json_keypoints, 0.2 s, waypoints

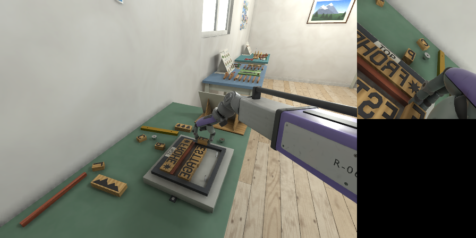R 353 -615 82, 0 -1 -100, 95 -32 0, 40, tips 15 17 122, 24 72 123, 6 72 123, -8 29 64, -17 31 57. Base. Camera 371 29 536, 12 -87 -48, -99 -14 -1
{"arm": {"points": [352.9, -613.8, 202.2, 324.2, -604.9, 82.2, 380.8, -624.3, 82.2], "thumb": [15.4, 16.8, 122.1], "index": [24.0, 71.7, 122.9], "middle": [6.5, 71.5, 123.1], "ring": [-7.7, 28.7, 64.3], "little": [-17.0, 30.9, 56.6]}, "base": [0.0, 0.0, 0.000]}

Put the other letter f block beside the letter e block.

{"arm": {"points": [352.3, -614.1, 199.4, 330.6, -607.5, 79.4, 373.3, -622.1, 79.4], "thumb": [16.9, 35.7, 117.3], "index": [22.7, 61.5, 121.6], "middle": [6.1, 61.5, 120.1], "ring": [-7.8, 29.0, 63.3], "little": [-16.6, 31.0, 57.3]}, "base": [0.1, 0.1, 0.000]}
